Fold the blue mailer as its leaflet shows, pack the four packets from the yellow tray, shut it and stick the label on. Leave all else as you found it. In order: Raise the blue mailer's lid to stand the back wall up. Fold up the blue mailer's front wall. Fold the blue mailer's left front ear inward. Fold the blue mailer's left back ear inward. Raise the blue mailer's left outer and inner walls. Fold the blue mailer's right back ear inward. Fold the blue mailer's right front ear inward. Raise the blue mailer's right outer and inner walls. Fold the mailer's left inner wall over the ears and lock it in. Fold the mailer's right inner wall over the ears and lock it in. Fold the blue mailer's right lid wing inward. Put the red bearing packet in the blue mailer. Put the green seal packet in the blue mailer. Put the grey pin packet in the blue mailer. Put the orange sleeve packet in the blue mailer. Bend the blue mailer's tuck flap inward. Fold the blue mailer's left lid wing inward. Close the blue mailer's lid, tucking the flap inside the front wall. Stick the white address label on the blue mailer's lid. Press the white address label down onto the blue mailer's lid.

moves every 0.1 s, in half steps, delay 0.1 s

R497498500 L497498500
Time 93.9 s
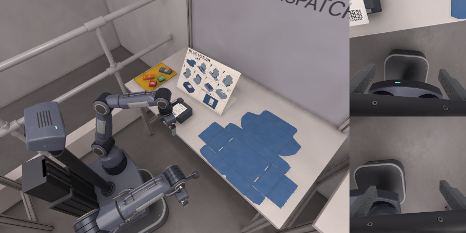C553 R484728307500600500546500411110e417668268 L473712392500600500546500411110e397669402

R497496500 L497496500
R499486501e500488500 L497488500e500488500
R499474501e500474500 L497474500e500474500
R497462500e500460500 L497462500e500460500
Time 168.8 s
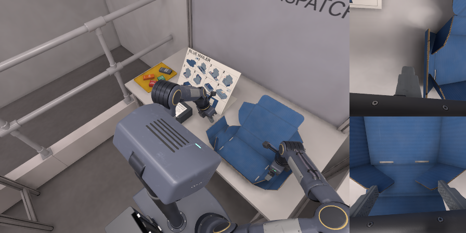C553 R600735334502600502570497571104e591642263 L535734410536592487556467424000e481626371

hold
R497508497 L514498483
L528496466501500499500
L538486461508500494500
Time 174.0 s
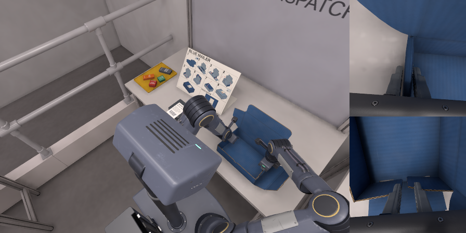C553 R594740340504600504578494563022e590643270 L564750392542585533563499422017e510631352

hold
hold
hold
hold
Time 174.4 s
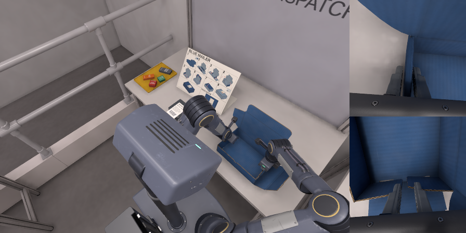C553 R594740340504600504578494563021e590643270 L564750393542585533563499422017e510631352

L496502501501500501497
L497504500501500501497
L497504500501500501497
L497502500499500501497
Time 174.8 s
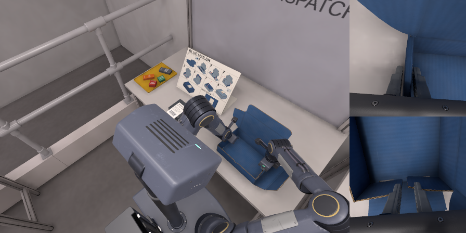C553 R594740340504600504578494563021e590643270 L564750392542584533562500422017e510631351

L496502501499500501497
R499512496
R499498496 L496500501501500501497
R499486496 L496502501
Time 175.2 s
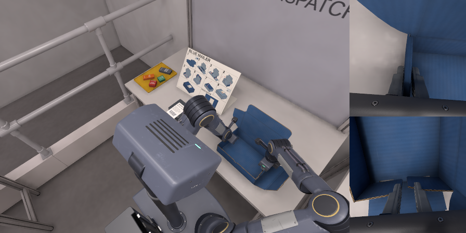C553 R594740340504600504578494563021e590643270 L564750392542585533562499422013e510631352

R497484497 L496508501501500501497
L497516500500500500500
L497524500
L497530500
